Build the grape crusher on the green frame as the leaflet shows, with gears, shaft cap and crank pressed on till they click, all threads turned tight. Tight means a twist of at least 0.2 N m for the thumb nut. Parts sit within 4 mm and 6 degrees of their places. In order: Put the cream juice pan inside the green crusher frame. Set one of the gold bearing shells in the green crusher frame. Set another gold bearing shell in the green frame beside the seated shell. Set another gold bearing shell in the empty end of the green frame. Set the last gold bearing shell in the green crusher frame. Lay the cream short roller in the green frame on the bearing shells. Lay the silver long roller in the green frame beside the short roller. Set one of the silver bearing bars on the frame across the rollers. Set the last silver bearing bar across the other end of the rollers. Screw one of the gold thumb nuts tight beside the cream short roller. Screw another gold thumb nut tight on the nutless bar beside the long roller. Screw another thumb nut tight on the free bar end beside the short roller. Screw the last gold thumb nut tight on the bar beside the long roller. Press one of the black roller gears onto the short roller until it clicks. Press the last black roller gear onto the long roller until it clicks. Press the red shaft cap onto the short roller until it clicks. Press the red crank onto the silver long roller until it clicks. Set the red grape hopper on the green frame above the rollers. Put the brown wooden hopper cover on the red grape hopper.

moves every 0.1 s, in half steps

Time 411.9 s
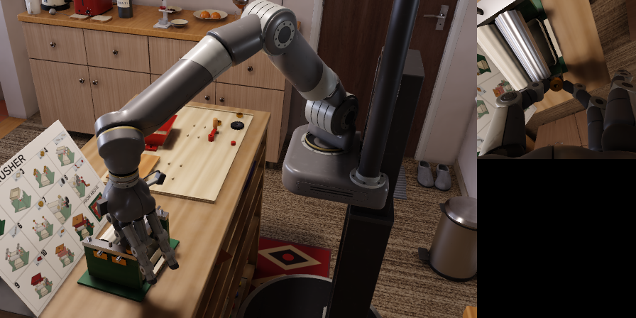C532 R445685447500600500571500430021t500476675i530609669m500520678r470614666e517578504

Ri500498501r500492505
Rr500492505
Ri500503498r500492505
Rr500492505
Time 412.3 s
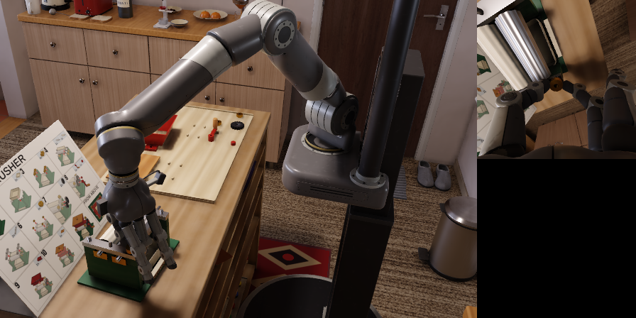C532 R445685447500600500571500430021t500476675i530604673m500520678r470604672e517578504

Ri500504497r500492504
Ri500505497r500510494
Rr500511493
Ri500505497r500511493
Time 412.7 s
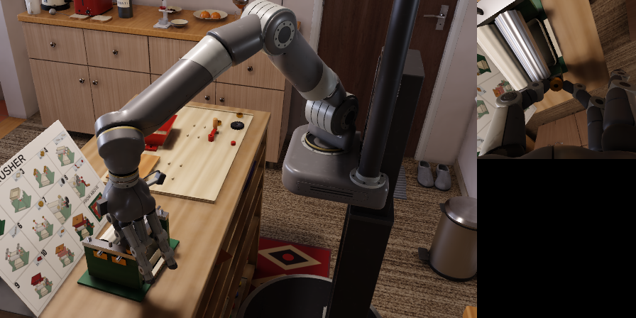C532 R445685447500600500571500430021t500476675i530606672m500520678r470608669e517578504

Ri500504497r500511492
Ri500504497r500511492
Ri500505497r500510492
Ri500508494r500509493
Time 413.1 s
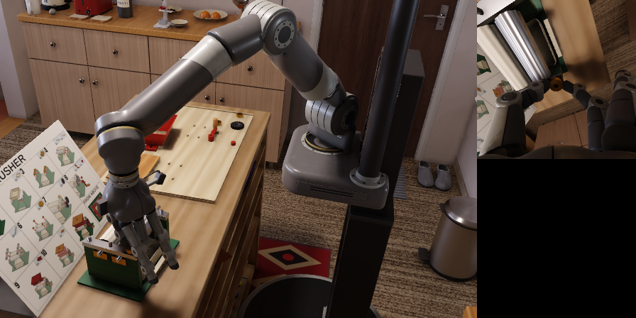C532 R445685447500600500571500430021t500476675i530613667m500520678r470622660e517578504

hold
hold
hold
hold
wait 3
